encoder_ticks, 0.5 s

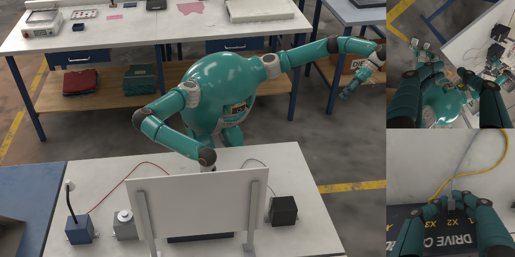R joints 122 92 -94 98 101 -75 -35, 546 -379 52, 11 2 -99, 41 91 6, 7, tips 0 -12 144, 12 9 146, -12 14 146. L joints 119 99 -70 81 -37 100 -38, 477 339 247, -9 -63 -77, 52 -69 50, 23, tips 0 21 145, 12 -20 147, -12 -19 146. Torso joints 347. Base. Camera 1350 -842 1207, -69 34 -64, 48 88 -5
3431,3094,978,3161,3199,1193,1653,7,0,-12,144,12,9,146,-12,14,146,3397,3169,1253,2974,1623,3188,1617,23,0,21,145,12,-20,147,-12,-19,146,347,0,0,2048

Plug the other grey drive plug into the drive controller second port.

3427,3085,979,3143,3200,1193,1644,0,0,13,130,12,-11,135,-12,-7,136,3396,3168,1252,2973,1623,3188,1617,23,0,21,146,12,-20,147,-12,-19,146,347,0,0,2048
